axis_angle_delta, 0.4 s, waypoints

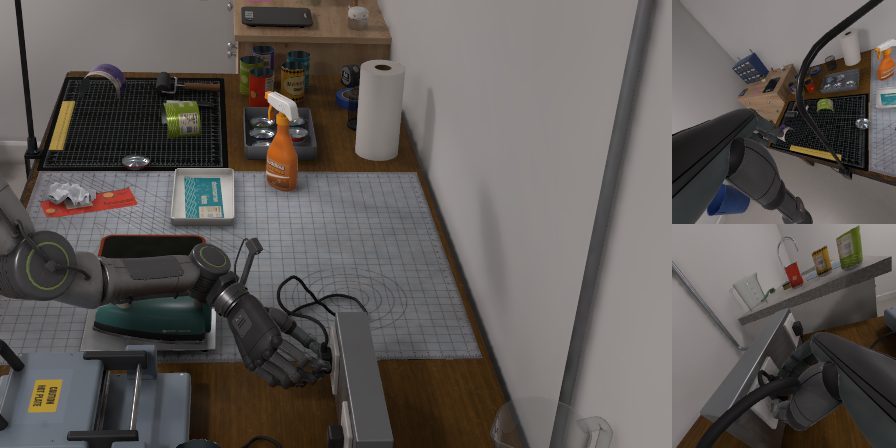R 530 -699 851, 59 -62 -51, -72 -69 -1, 33, tips 16 31 148, 24 81 150, 5 82 150, -15 72 145, -33 75 130. L 688 495 1235, 0 0 -100, -100 0 0, 114, tips 18 13 147, 25 -124 148, 5 -124 149, -15 -125 145, -33 -123 122. Camera -563 -1575 1892, 69 54 -49, 64 -77 5

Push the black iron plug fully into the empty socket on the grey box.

right position: -3.9 4.0 2.2; rotation: 0.40 0.44 0.80 0.3; gripper: 5.2; thumb: 0.1 -1.0 0.0; index: 0.0 1.1 0.0; middle: 0.0 1.0 -0.1; ring: 0.0 1.4 0.0; little: 0.0 1.7 0.0
left position: 0.0 0.1 0.0; rotation: 0.05 -0.99 0.09 0.1
